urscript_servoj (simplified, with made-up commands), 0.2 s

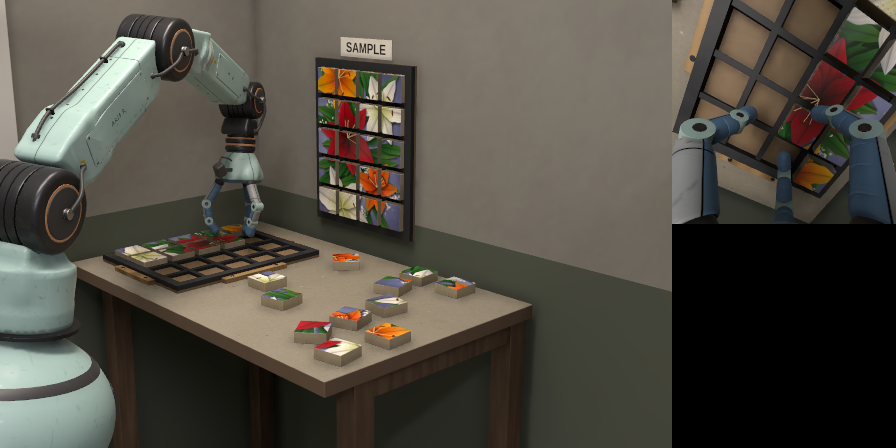R joints -28 45 64 -6 73 -59, 502 267 50, -16 -10 -98, 1 99 -10, 69, tips 0 -43 147, 37 21 147, -37 22 146. Torso joints 208. Base. Camera -569 -1231 542, 64 72 -26, 75 -67 -1
servoj([-0.4811, 0.7782, 1.1147, -0.0992, 1.2810, -1.0364])
rq_move(130)
set_thumb([0.000, -0.043, 0.147])
set_index([0.037, 0.021, 0.147])
set_middle([-0.037, 0.022, 0.146])
set_torso([0.208])
set_base([0.000, 0.000, 0.0000])

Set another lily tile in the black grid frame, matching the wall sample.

servoj([-0.4168, 0.7092, 1.1720, -0.0963, 1.2695, -0.9787])
rq_move(128)
set_index([0.038, 0.022, 0.147])
set_middle([-0.038, 0.022, 0.146])
